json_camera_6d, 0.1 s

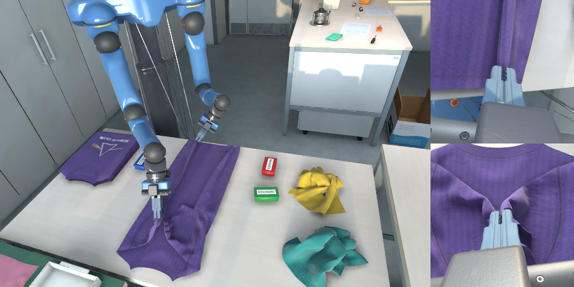R -205 253 1012, 4 100 6, -99 3 10, 2. L -83 -26 1420, -53 76 38, -84 -54 -9, 4. Base. Camera 1713, -8 -77 -63
{"right": {"position": [-0.205, 0.253, 1.012], "rotation": [-0.099, 0.062, -0.993, -0.994, 0.034, 0.101], "gripper": 0.002}, "left": {"position": [-0.083, -0.026, 1.420], "rotation": [-0.135, 0.371, -0.919, -0.837, -0.540, -0.095], "gripper": 0.004}, "base": [0.000, 0.000, 0.000]}

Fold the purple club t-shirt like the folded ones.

{"right": {"position": [-0.188, 0.270, 1.019], "rotation": [-0.086, 0.017, -0.996, -0.995, 0.039, 0.087], "gripper": 0.000}, "left": {"position": [-0.075, -0.020, 1.422], "rotation": [-0.115, 0.373, -0.920, -0.820, -0.559, -0.124], "gripper": 0.006}, "base": [0.000, 0.000, 0.000]}
